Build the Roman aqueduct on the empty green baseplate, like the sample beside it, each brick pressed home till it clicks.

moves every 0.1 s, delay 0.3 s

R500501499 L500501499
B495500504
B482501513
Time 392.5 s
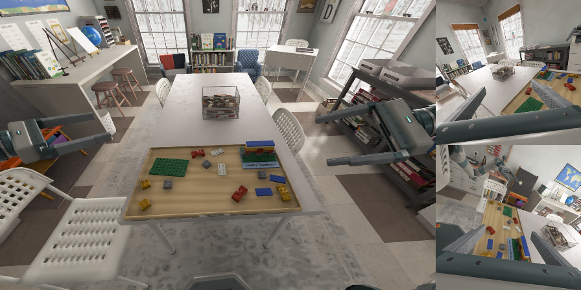C543 R573572332414546522510472596128e649610269 L409573350565523573574506433128e355617240

B467502523
B459503529
B462503527
B475502518
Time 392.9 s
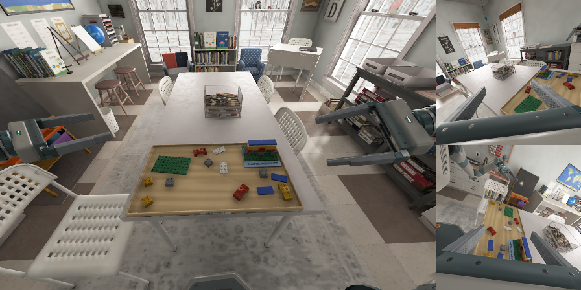C544 R573573331414546522510473596128e649609267 L409574349565523572573506432128e355617241

hold
hold
hold
hold
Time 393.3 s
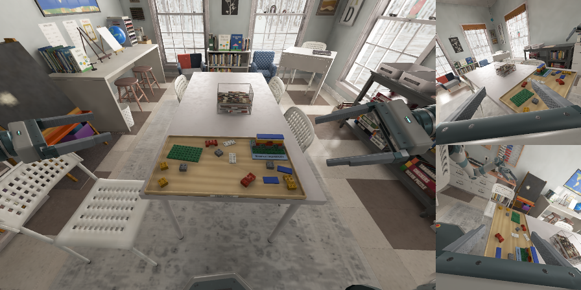C543 R573572332414546522510472596128e649610271 L409573351565523573574506433128e355617242

hold
hold
hold
R500501500 L500501500
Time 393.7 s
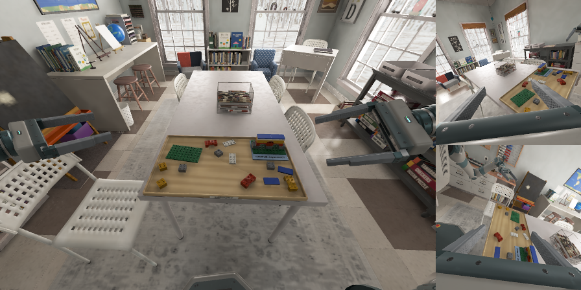C543 R573572331414546522510472596128e649610269 L409573350565523573574506433128e355617240

hold
hold
R499508502500500500460 L505507499500499500460
R497517506499500499460 L510515501499498501460
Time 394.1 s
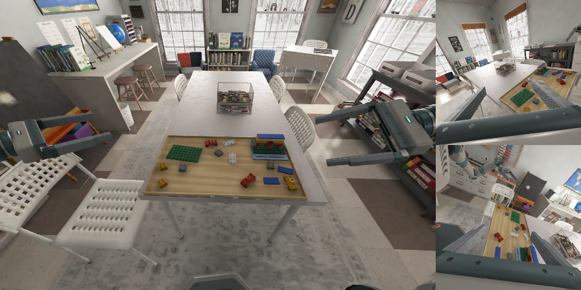C543 R573572332414546522510473596128e649610269 L409573350565523573574506433128e355617240

R494532514497501497460 L519527503496494503460
R491543520494501494460 L526535505493490505460
R489553526492502491464 L532542506490486507465
R488558529490502489500 L536545506488484507500e509505522
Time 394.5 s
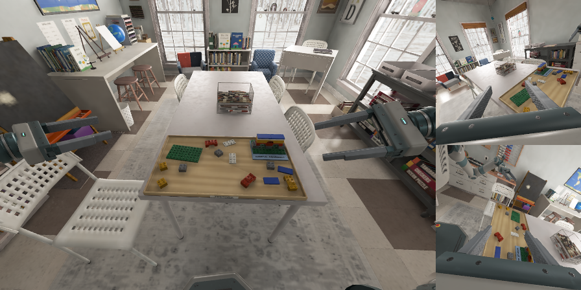C543 R573575333414547522510473596086e648611269 L411576350564524573574506433087e356618240

R487561532490502489500 L537545507486482507500e515511535
R486563534489502488500 L538544507486481506500e525516548
R486563535489503488500 L537543508486481506500e533519556
R485561536489503488500 L538543508485481505500
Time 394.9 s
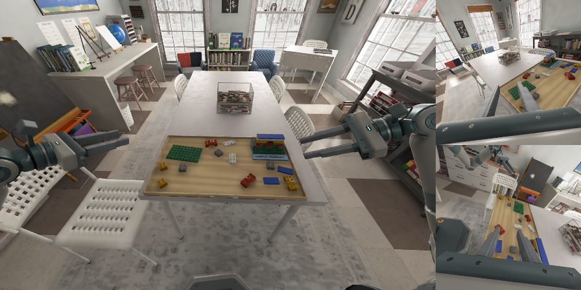C543 R568593342420558518509482598047e647612272 L423591353548539579584504446048e358621244

R486558535490503489500 L538542508485481505500
R486553533491503490500e475508534 L539542507485481504500
R488547529493502491500 L540541507484481503500e555511563
R490539524495502493500 L541540507484481502500e545498561
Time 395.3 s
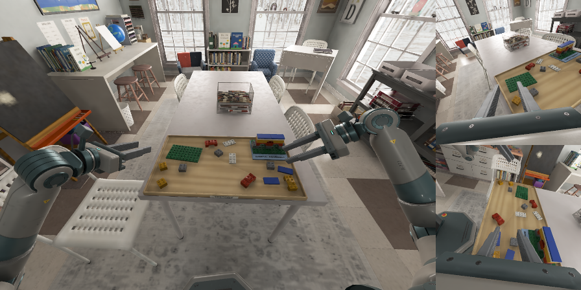C543 R564613354428569511509494599047e642613281 L435605356529554579593502464048e370628261

R493530517 L541539508484482502500e537488560
R495523510 L540538507485483501500e533483556
R498515504 L537533506488486501500e529484546
L532528505491490500500e523486535
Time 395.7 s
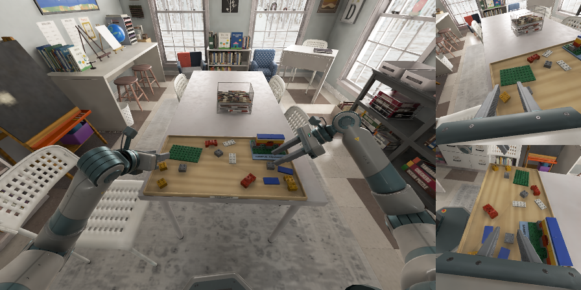C543 R560626362434575507511500599047e635616288 L448618358511568573599500485048e386630279

L525522503e514489523
L517517502e506492513
L510511500e502494507
L504506500
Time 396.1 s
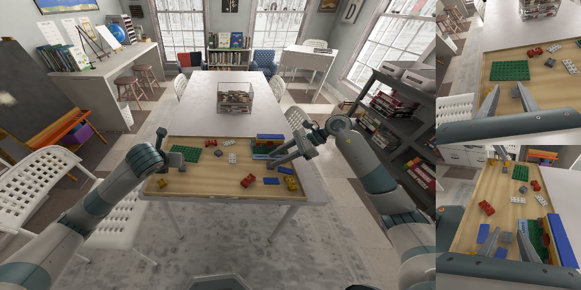C543 R560630363435575507511500599047e633617288 L458626360502575566600500497048e392627290

hold
L499501499500500500500
hold
hold
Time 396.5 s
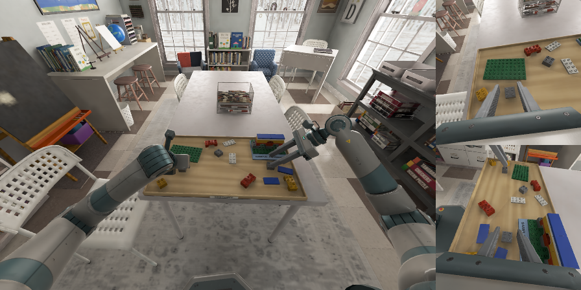C543 R560630363435575508511500599047e633617288 L462630361501576565600500498048e394625293

L500500499
hold
hold
hold
L499501499
R498500499
L498501499
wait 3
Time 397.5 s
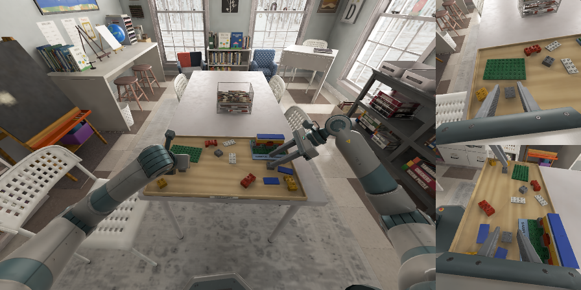C543 R559630363435575508511500599047e633617288 L461630361501576565600500498048e394625293

R499506499500499500500
R498512499
R498518499
R498519499500499499500
R499516499
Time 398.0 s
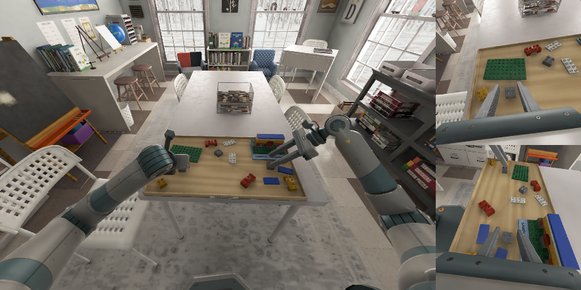C543 R559631363435575507511500599047e633618288 L461630361501576565600500498048e393625293

R500513499
R500509499500500500500
hold
hold
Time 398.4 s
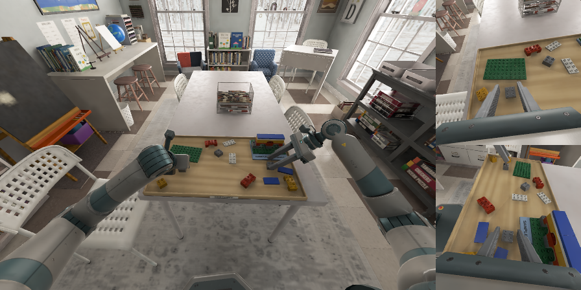C543 R559636363435576507510500600047e632619287 L461630361501576565600500498048e393625293

hold
R499501499500500500460
R499501499500500500460
R499501499500500500469
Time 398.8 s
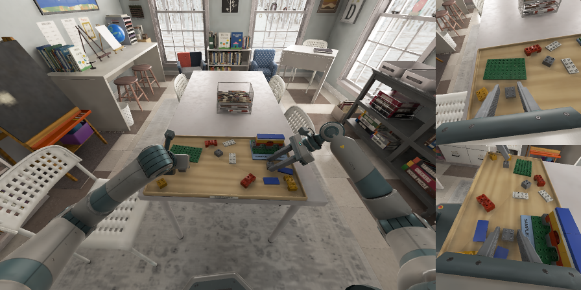C543 R559638363435576506510500600047e632620286 L461630361501576565600500498048e393625293

L500501499
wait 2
R495494500
R488487502
R471481505
R455481509
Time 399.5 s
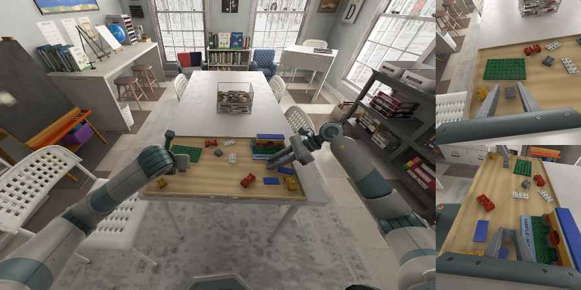C543 R559638363435576506510500599030e632620286 L461630361501576565600500498048e394625293

R441484512500501500500e463506538
R432487513e456508540
R428490514501502500500e451508540
R427492515501502500500e449506538
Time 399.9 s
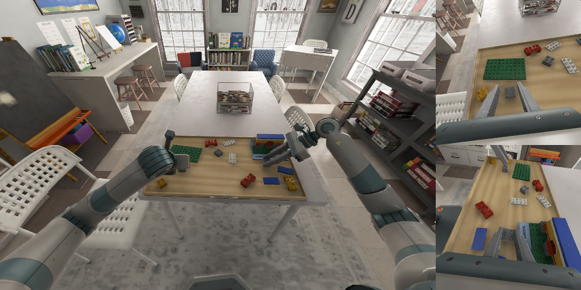C543 R552633365435576506510500599030e629619291 L461630361501576565600500498048e393625293

R426494515501502500500e447504537
R426496515501502500500e445502535
R426497515e444501533
R426498515501502500500e443499530
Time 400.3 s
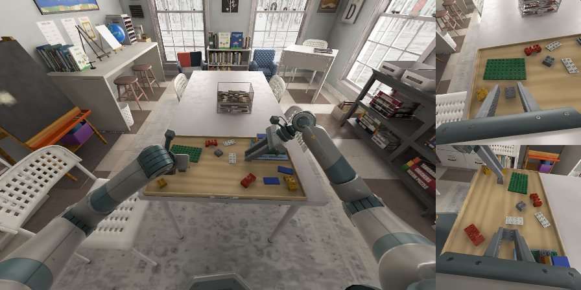C543 R527629370435576507512500599030e611622306 L461630361501576565600500498048e394625293

R426498515e441497528
R426499515500502501500
R427501515500502501500
R427502515500502500500
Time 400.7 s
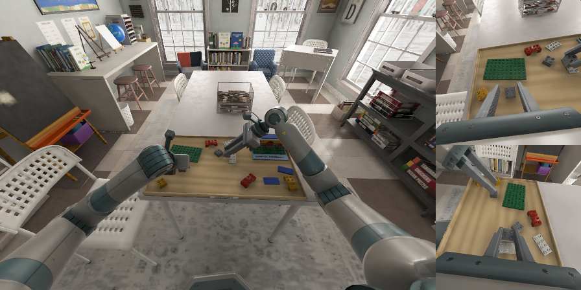C543 R507628374436576509513500599030e597623314 L462630361501576565600500498048e394625293

R430504514501502500500
R434505513501502500500e444491514
R442507511e450493510
R452509509
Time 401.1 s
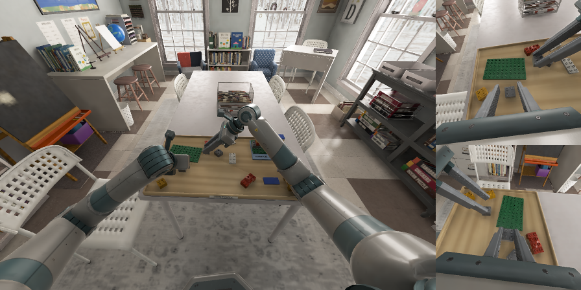C543 R481629380436576509515501599030e574620323 L462630361501576565600500498048e394625293

R466511507
R478512505
R488509502
hold
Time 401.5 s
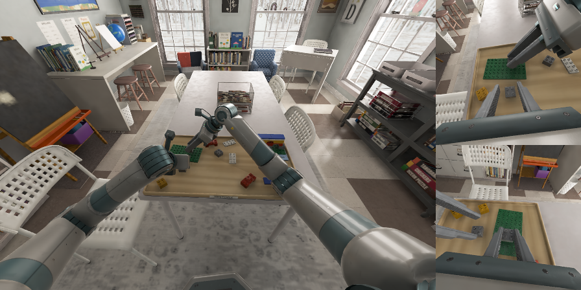C543 R462631383436576510516500599030e560619325 L462630361501576565600500498048e394625293

hold
hold
hold
hold
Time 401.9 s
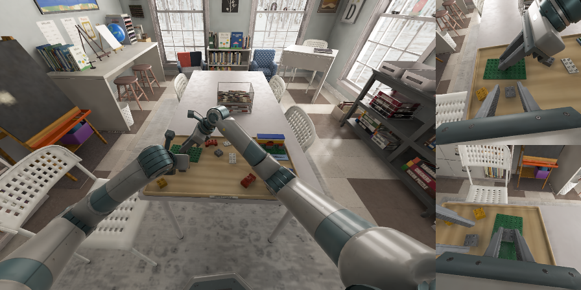C543 R458633385436576511517500599030e558619325 L462630361501576565600500498048e394625293

hold
R502501499
hold
hold
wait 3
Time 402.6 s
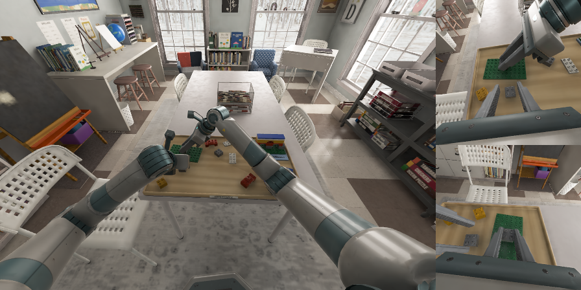C543 R458634384436576511517500599030e558619325 L462630361501576565600500498048e394625293

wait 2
R501502499 L500503499e497496502
R500503499 L501507500e494494502
R500504499 L501509500e492492502
L501511501e492492502
L501510500e492492502
R501501499 L501511500e491492501
R501504499 L501510499e491491502
